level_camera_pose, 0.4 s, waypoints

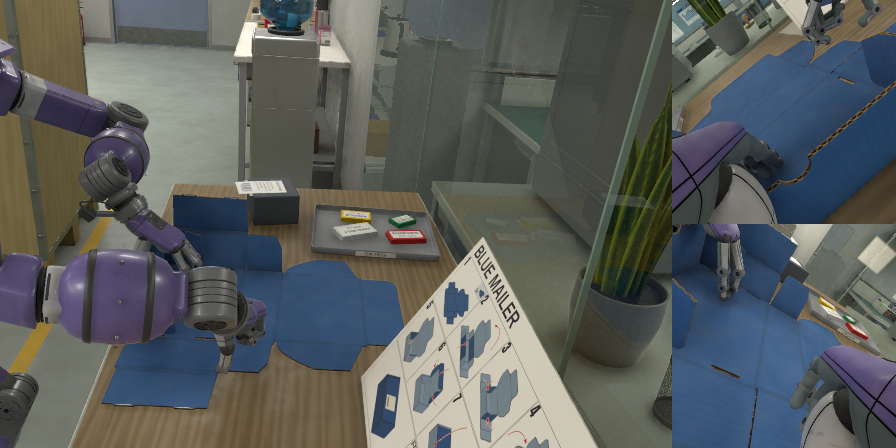R -111 612 795, 3 99 12, 25 -12 96, 30, tips 16 16 107, 16 78 107, 6 44 74, -10 40 66. L -282 620 1012, 1 100 0, -99 1 12, 96, tips 15 8 122, 21 -106 124, 4 -106 125, -12 -107 122. Base. Camera 636, 3 42 91, 100 -8 0
R472653449503599512525488596030t500500500i500500500m500500500r500500500 L430655503501600500401501512096t500500500i500500500m500500500r500500500 B500500500

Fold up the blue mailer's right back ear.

R475660450503599510524489596030t500500499i499500500 L430658503496600500401496512096m500494500r500501500
